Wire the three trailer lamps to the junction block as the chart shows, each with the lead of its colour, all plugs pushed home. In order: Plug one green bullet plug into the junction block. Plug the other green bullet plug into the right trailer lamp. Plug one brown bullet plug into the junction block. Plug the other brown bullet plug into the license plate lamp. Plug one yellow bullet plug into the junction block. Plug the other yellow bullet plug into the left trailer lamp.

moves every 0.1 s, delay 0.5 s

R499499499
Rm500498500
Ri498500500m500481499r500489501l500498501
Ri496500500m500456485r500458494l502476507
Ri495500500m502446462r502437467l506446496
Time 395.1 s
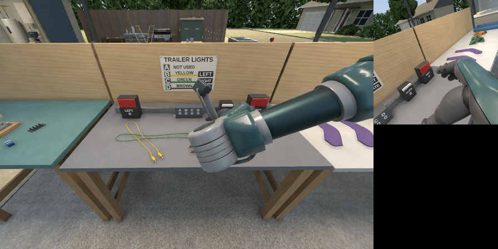C537 R530561345493550586594475522096t515488623i521606624m504606625r487607622l472604602e579507288

Rm502461457r503452448l507440467
Ri498500500m502485471l504464455
Rm501496488l501491467
Rm500499494l500501488
Rm500500496r500500495l501501495
Rl501501496 B502500500
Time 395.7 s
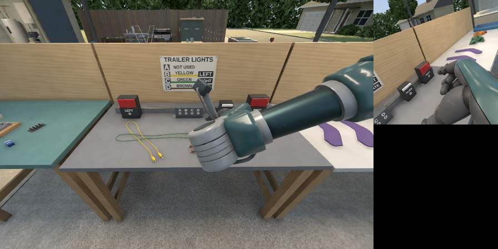C537 R530561345493550586594475522073t515488623i516604624m506547590r489542588l477547595e579507288

Rr500500498l501500498 B507500499
Rr500500499l500500499 B515499498
B523498497
R499501501 B531497496
B538497496
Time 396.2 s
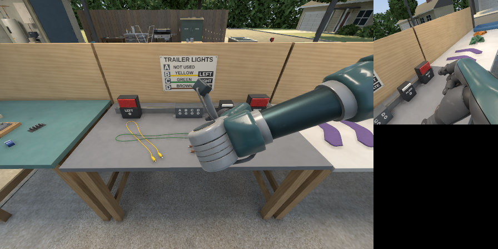C537 R530561345493550586594475522072t515488623i515606624m506544575r490540567l479539560e579507288

B544497495
B548497494
B552496494
B555496494
B558496493
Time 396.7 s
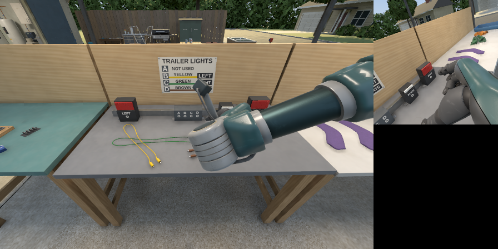C537 R530561346493550586594475522072t515488623i515606624m506544575r490540566l479539560e579508287

B559496492
B559495493
B558496493
B556496493
B552496493
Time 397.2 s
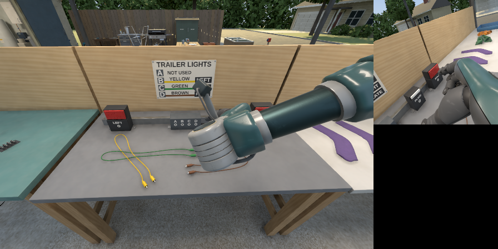C537 R530561345493550586594475522072t515488623i515606624m506544575r490540566l479539560e579508288

B548496495
B543497495
B538498495
B531498496
B524498497
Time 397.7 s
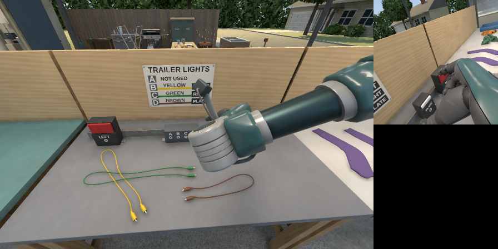C537 R530561345493550586594475522072t515488623i515606624m506544575r490540566l479539560e579507287

B516499498
B508499499
hold
hold
hold
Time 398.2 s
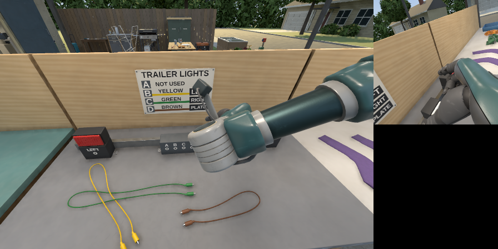C537 R530561345493550586594475522072t515488623i515606624m506544575r490540566l479539560e579507287

hold
R498500500500501500500
R493501498497508501500t500506502i500495502e482494507
R486503495495515501500t500511502i500489502e460484510
R478510493494518501500t500511501i500489501e444480511
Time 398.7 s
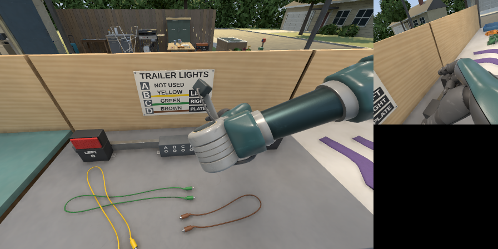C537 R530560345493550586594475522072t515488623i515606624m506544575r490540566l479539560e579507288

R475516491493519502500t500510499i500488496e438483510
R476521491493519503500t500508495i500490491e442492511
R479524492494519503500t500510490i501488484e451505517
R480527493494519503500t501512484i501489487e461517521
R481528493494519504500t501510487i501490492e467522522
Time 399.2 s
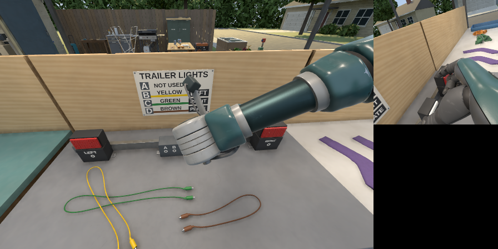C537 R526563344506555584597477507056t515498625i515595626m506544575r490540566l479539560e565502291

R481528493494519504500t501511492i501490498
R482528494494519504500t500510497i500494499
R482528495495518505500t500504499i500496500
R483529495495518505500
R485529495496518505500t500499500
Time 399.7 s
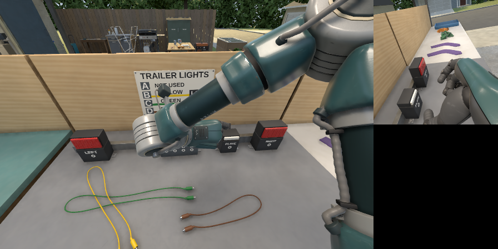C537 R516575340530564571595482476029t517516609i516575608m506544575r490540566l479539560e541505300

R485530495496519505500t500502500
R486529496496519506500t500503500
R486529496497518507500t500501499i500497499m500500499e494532514
R487529496497518507500t500501500i500499500e499535514
R488530495497518507500t500501499i500498499e499536513
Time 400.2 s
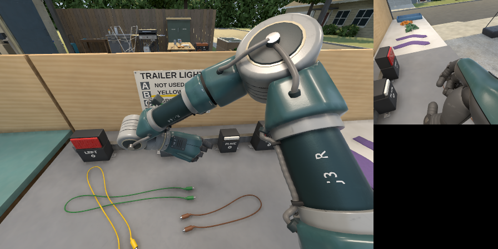C537 R509591337545572552584486447018t517523606i517568608m506544575r490540566l479539560e529518308

R488530496498518506500t501501500i500501500m500500501e500535511
R488530496499518506500
R489531496499518507500
R489531496500518507500
R490531497500518507500
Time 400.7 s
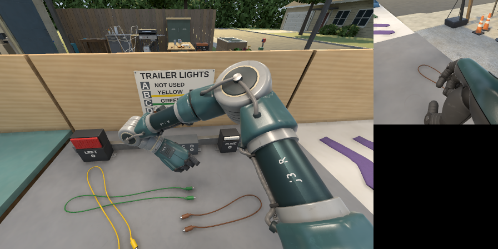C537 R502606334551580532563490423014t517526606i517567608m506544574r490540566l479539560e526535315

R490531497500518507500
R492530497501517507500
R494528498501517507500e511525503
R496522498501516507500
R498516499501513505500
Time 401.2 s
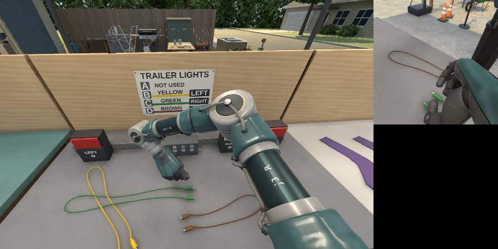C537 R497623332549586515536495407014t518526606i517567608m506544575r490540566l479539560e526549318

R499508499501507503500
hold
hold
hold
hold
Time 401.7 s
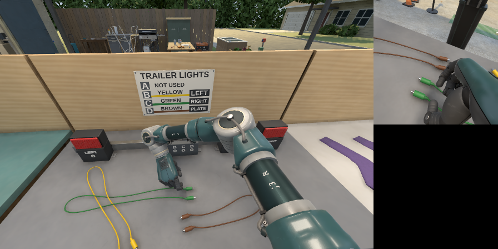C537 R494636331542591503509499400014t518526606i517567608m506544575r490540566l479539560e531560319

hold
hold
R499499498
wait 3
R507508498
R514516498501499500500
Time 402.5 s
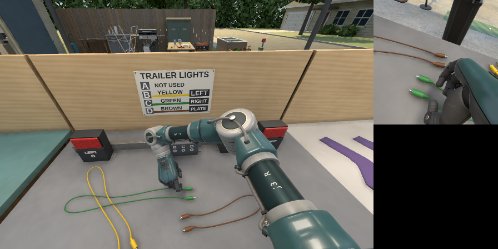C537 R493637331541591502507499400014t518526606i517567608m506544575r490540566l479539560e532560320

R519521497
R517519498
R511517500500499500500
R504513502
R500509504
R499506505
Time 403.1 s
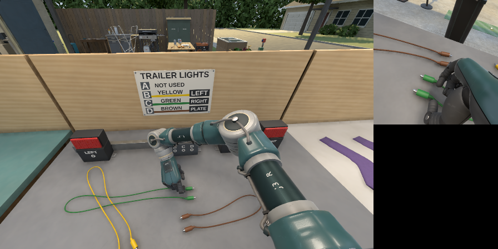C537 R498642330541591503508500400014t518526606i517567608m506544575r490540566l479539560e535562320

R499506504
R499507502
hold
hold
Rt499500501
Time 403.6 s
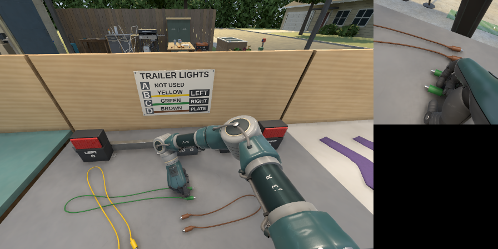C537 R501649332541591504509500400014t518526606i517568608m506544575r490540566l479539560e535566320

hold
hold
R500500499
R500499499t499502501i500498501
Rt499505500i500495500
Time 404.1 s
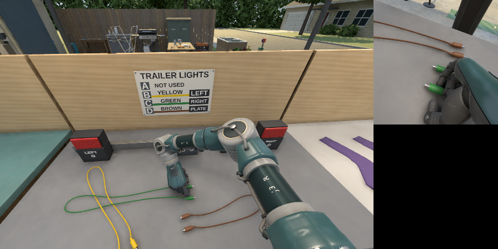C537 R501650333541591504509500400014t518526606i517567607m506544575r490540566l479539560e534567320

hold
Rt500503500i501495500
Ri501495500
Rt500501500i500495500
Rt500502500i500495500
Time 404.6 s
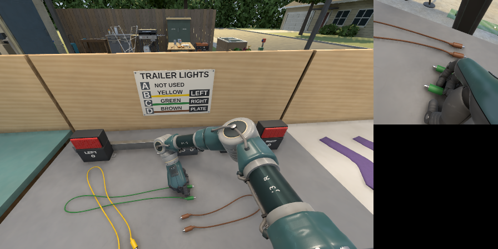C537 R501650333541591504509500400011t517528606i517566608m506544575r490540566l479539560e535567320

Rt500503500i500495500
Rt500500499i500499499m500500499
Rt501502498i501497497m500500497r500501498l500501498
Rt501503498r500500497l501500497
Rt501504499i501496499m500500497r500500497l501500497
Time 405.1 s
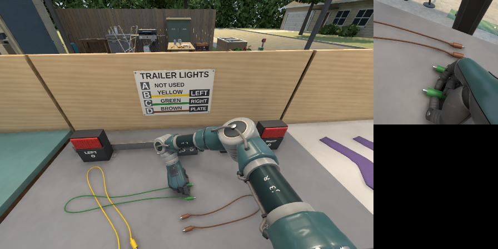C537 R501650333541591504509500400004t517532606i518559608m506544575r490540566l479539560e535567320

Rt500502499m500500497r500500497l500500498
Rm500500497r500500497l500500498
Rm500500497l500500498
R499499499t500503498i501495497m500500497r500501498l500501498
R499496499500497500500t500504498i501494496m500500497r500501498l500501498
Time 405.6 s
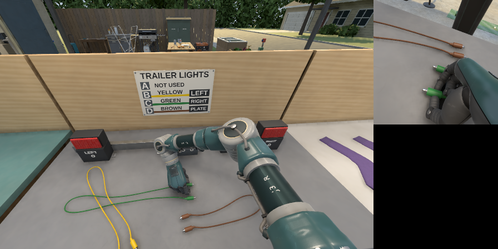C537 R501650333541591504509500400002t518533606i519558608m506544571r490540563l479539557e535567320

R499492499500493500500m500500497r500501498l500501498
R499487499501488500500r499501498l500501498
R499483499501483500500m500501498r499501498
R499481500500481500500l500501499
R499480501500481500500
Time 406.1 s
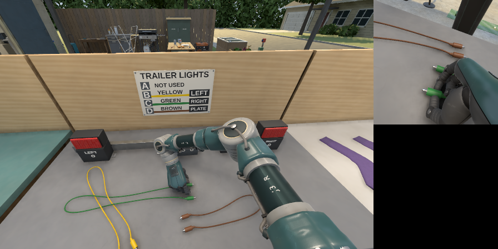C537 R501650333540591504510500401002t518534606i519558608m506544566r490541559l479540554e535567320

R499480504500481500500m500501499r500501499
R498481506500480500500
R498483508500480499500
R498484510500481499500
R497488513500481500500
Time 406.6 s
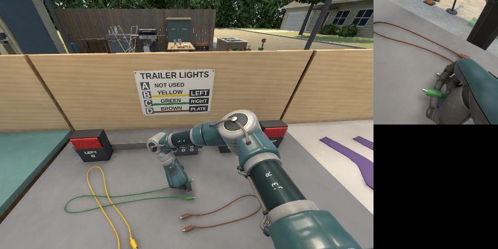C537 R501641334537591515538500407002t518534606i519557608m506545564r490542557l478542551e534559320

R497491516501481500500
R497495517501480500500
R497498518500480500500
R497501518500480500500
R497504518500481500500
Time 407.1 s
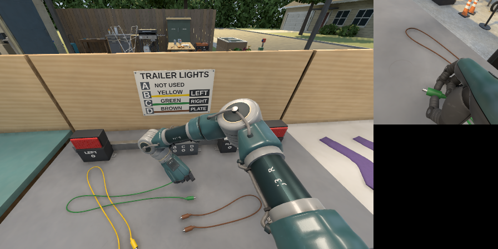C537 R500633340530592527567500426003t518534606i519557608m506546563r490542556l478542551e532552319

R497506517501481500500
R497507517501481500500
R498508516500480500500t500505497r500501499
R499510516500480500500e510510502
R499511515501481500500t500506497i501493497e514516503
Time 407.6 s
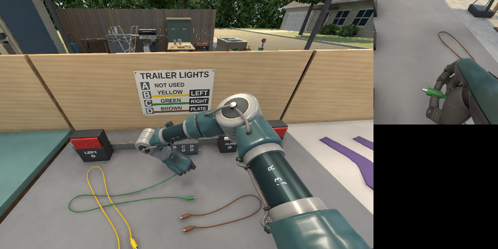C537 R498633350519592535588500453003t518534606i519557608m506546563r490542556l478542551e530549319

R500511513501482501500e516517503
R500508510500483501500e516513502
R500506506500486500500e516512501
R499503503501491500500e508509501
hold
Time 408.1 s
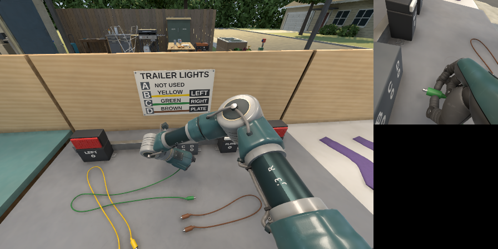C537 R497638359506592539599499486003t518534606i519557608m506546563r490543556l478542551e533552319

hold
hold
hold
R500500500
R498500507500503500500
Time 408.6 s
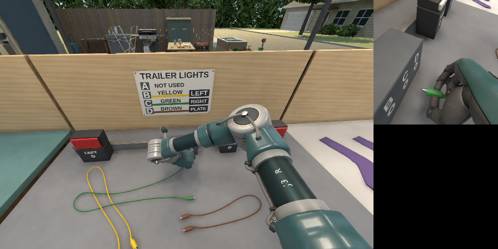C537 R497641362498592540600500507002t518534606i519557608m506546563r490543556l478542551e539558320

R497500515499506500500
R496500516
R498500512
R498499508
R499499507501500500500
R499499504
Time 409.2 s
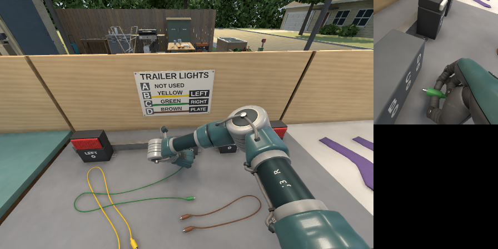C537 R496642365499592540600500502002t518534606i519557608m506546563r490543556l478542551e537559320

hold
hold
R499498502t502511494i502488493m500499501r500500501
R498497503t503519489i503482488
R498497505t504521486i504480485
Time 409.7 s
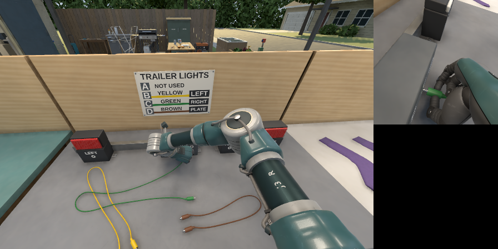C537 R496642370500592540600500501002t517534606i519557608m506546563r490543556l478542551e535560320

R498498507500501500500t504523486i504479486
R498498508m500500499r500500499
R498498508501502500500t505522486
R498499508501503500500i505478485
R497499508501504500500
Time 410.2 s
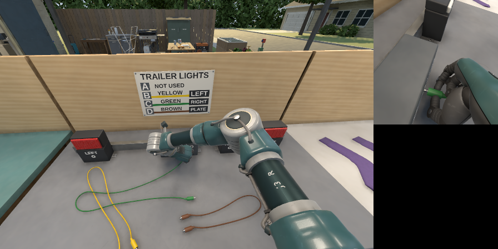C537 R496641371500592539600500501001t517535606i519557607m506545564r490543557l478542551e535560320

R497499506500503500500
R498498505
R500498501501496500500
R501497498501491500500
R501497497500492500500
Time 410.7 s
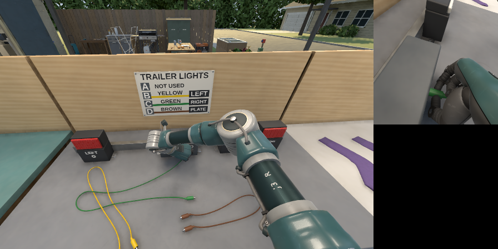C537 R495641373502592539600500497000t516535606i518557608m506545563r490543556l478542551e532561320

R500497498500496500500
hold
hold
Rt503517489i504483489
Rt501506497i501494497
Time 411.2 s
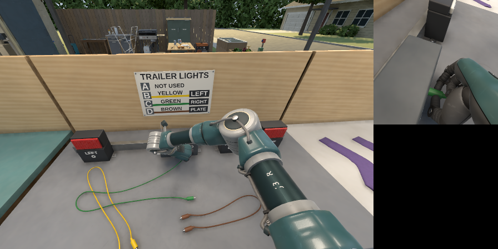C537 R495641372498592539600500504001t517535606i518557608m506545563r490543556l478542551e535560320

Rt500499500i500501500
Rt500499500
Rt500498499i500501499
R500500499t500498500i500501499
Rt500495500i499505499m500500502r500499501l500499501
Rt500497500m500499506r500498504l500500503
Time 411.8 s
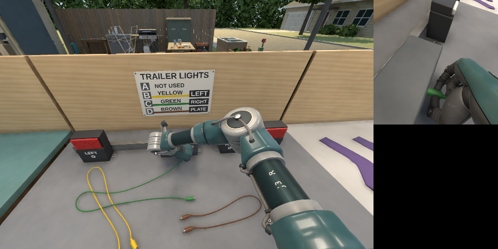C537 R496641372498592540600500505002t517534607i518557608m506545563r490543556l478542551e535559320

Rt500499500l501498505
Rt500501500m500500506r500499507l500499503
R499499498t500498500i500503500m500500506l501498503
R499494493500501500500t500497500i500503500r500500504l501499503
R500488486500503500500r500500502
R501481478501508500500m500500501l500500502
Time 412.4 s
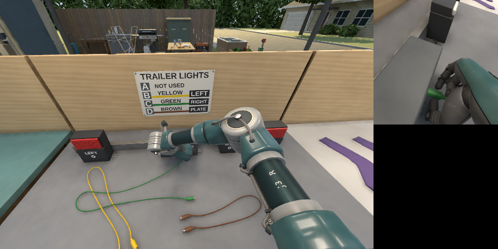C537 R496641372498592540600500505010t517529606i518564608m506544567r490541559l478541553e535559320

R501476471502513499500
R501474467502516499500
R501474468502516499500
R501479474502515499500
R500485481501512500500
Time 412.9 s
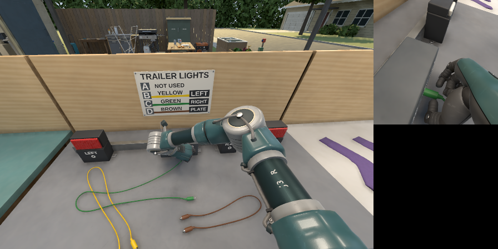C537 R496638369499592540600500502014t517527607i518567608m506544574r490540565l479539558e537556320

R499493489500507500500
hold
hold
hold
R499500495500508500500e491494499
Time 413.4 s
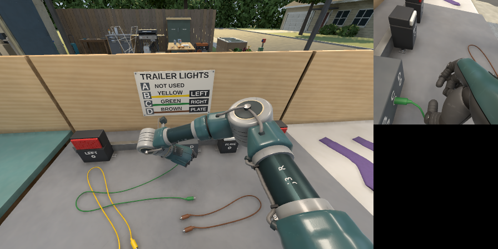C537 R497626355510590543597500476014t517526607i518567608m506543574r490540566l479539559e537552320

R499500490500516500500e486495499
R498500484499520500500e488502500
R498501479499520500500e491503500
R499502476499520500500e491497499
R499503475499520500500
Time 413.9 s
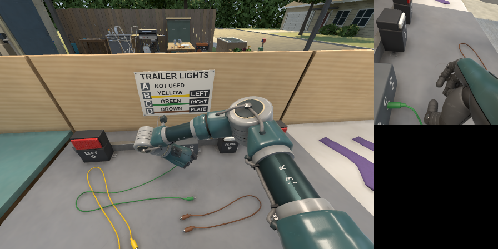C537 R497625353512590542596500472014t517526607i518567608m506543574r490540566l479539559e536551319

R499505475499520500500
R500507476499519500500
R500507476500519500500
R499508476500520500500
R499510477499520500500
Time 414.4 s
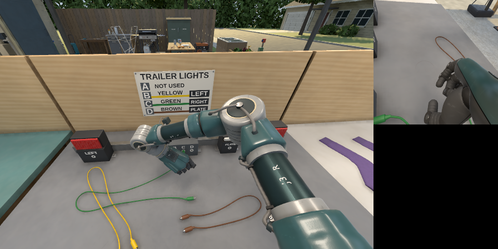C537 R497626343526590535580500441014t517526607i518567608m506543574r490540566l479539559e532550319

R499512478499520501500
R500514480499520501500
R500515482500520501500
R499518485500519500500
R499519489499519500500
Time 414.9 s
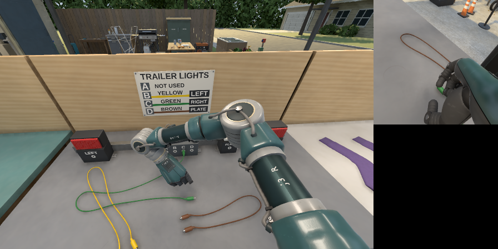C537 R497629331536590524555500417014t517526607i518567608m506543574r490540566l479539559e534555320

R499517493499517501500
R500512497500514501500
R500505499500509500500
R499502499500504500500
hold
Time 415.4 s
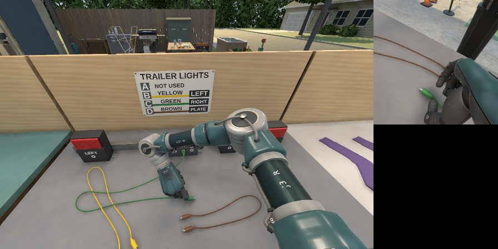C537 R498638322541591510523500403014t517526607i518567608m506543574r490540566l479539559e538563320

hold
R508508496500497501500
R515517494501496501500
R514519495
R506515498500499500500
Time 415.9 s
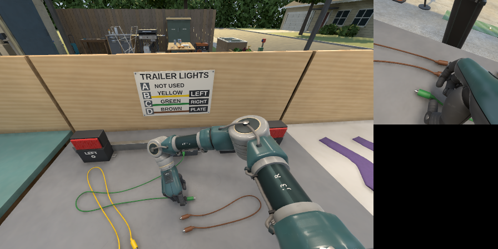C537 R498642320541591502506500400014t517526607i518567608m506543574r490540566l479539559e541565320

R500512499
R499510499
R499506499
hold
hold
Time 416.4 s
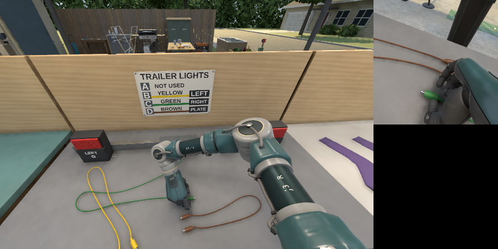C537 R502648319540592504509500400014t517526607i518567608m506543574r490540566l479539559e544568320

R500500499i499501500
R500498499t499502500i500498500
Rt499505500i500495500
Rt500505500
Ri500495500
Ri500495500
Rt500501500i500495500
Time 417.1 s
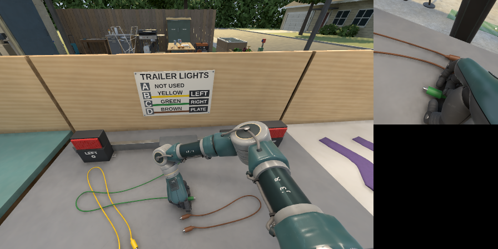C537 R502651319540592504510500400013t518527606i517567607m506543574r490540566l479539559e543570320

Rt500502500i501495500
Rt500501500i500499500
Rt500501499i500498499m500500499
Rt501503498i501497498m500500497r500500497l501500497
hold
